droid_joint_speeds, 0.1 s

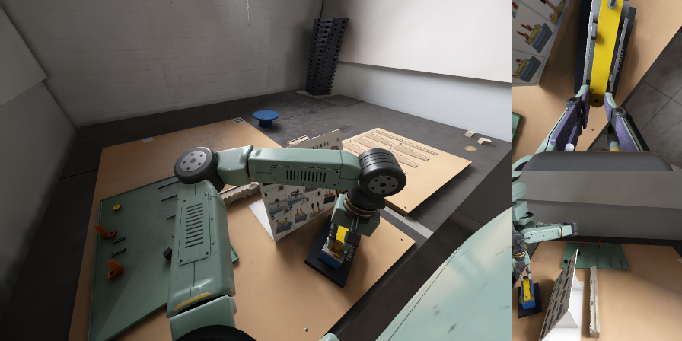R joints 11 99 75 124 75 97 103, 329 -370 129, 0 -1 -100, -86 -50 0, 24. Torso joints 607. Base. Camera 230 -44 577, 67 -41 -62, -52 -86 0

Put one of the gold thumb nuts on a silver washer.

[-0.02, 0.09, 0.02, 0.03, -0.03, -0.06, 2.11, 0.89, -0.005, 0.000, 0.000, 0.00]
